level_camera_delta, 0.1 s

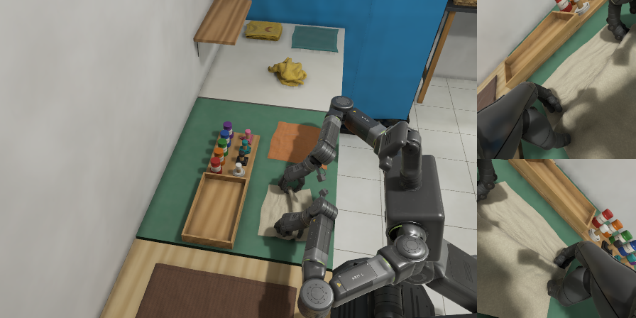R 205 1313 1127, 0 100 0, -100 0 1, 19, tips 16 35 122, 22 66 123, 6 72 123, -10 40 62, -21 40 56. L 179 1311 918, 1 100 0, 94 -1 -35, 40, tips 15 -14 126, 22 -65 123, 6 -74 123, -10 -40 63, -21 -39 57. Base. Camera 1327, -1 71 71, 100 1 0

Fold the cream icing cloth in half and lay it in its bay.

R499501500500500500529t498478503i501511503m500505503r500500504l500499503 L498503500500500501477t501489496i501501500m500502500r500500500l500500500 B500500500
